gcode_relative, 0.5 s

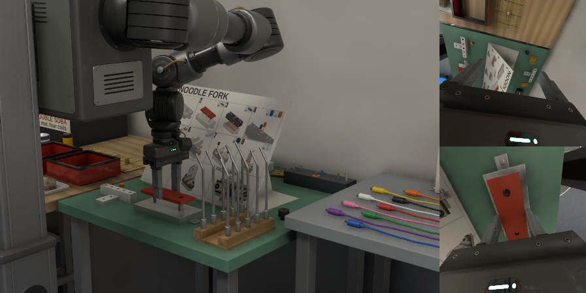R 333 -2 60, 0 0 -100, -100 -1 0, 49. L 610 290 360, 0 0 -100, 100 0 0, 110. Base. Camera -731 -1096 549, 73 64 -24, 66 -76 0

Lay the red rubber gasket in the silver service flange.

T1 G91 G1 X0.9 Y0.7 Z-8.4 A0.0 B0.0 C0.0 S39.4
